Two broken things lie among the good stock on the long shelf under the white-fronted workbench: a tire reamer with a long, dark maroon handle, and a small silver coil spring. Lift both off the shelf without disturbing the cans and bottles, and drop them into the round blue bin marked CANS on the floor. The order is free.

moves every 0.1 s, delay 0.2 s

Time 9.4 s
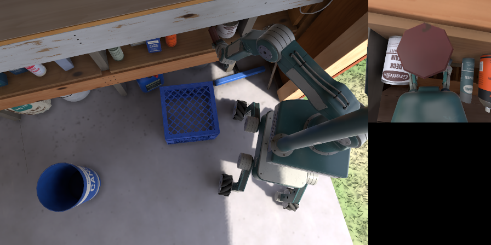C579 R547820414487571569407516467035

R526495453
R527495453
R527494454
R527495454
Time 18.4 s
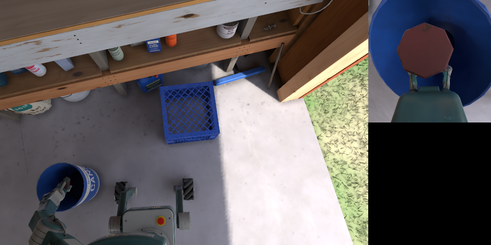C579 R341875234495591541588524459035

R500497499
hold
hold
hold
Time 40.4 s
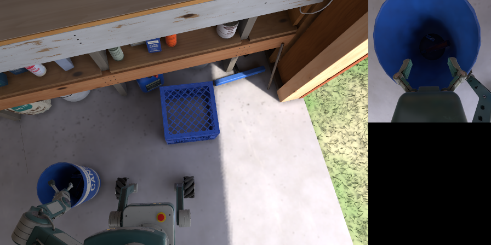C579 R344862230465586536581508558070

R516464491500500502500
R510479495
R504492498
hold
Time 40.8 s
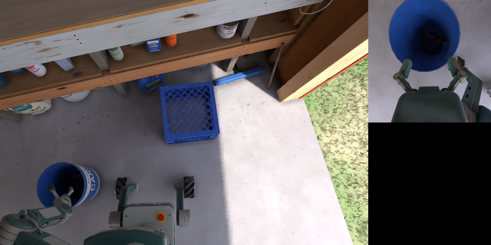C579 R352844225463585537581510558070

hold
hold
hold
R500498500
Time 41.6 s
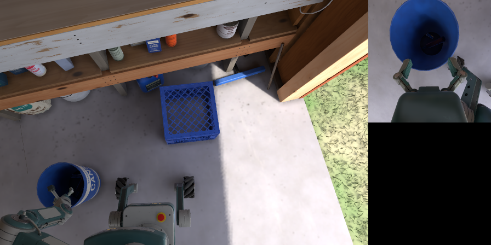C579 R352844225463585537581510558070

done
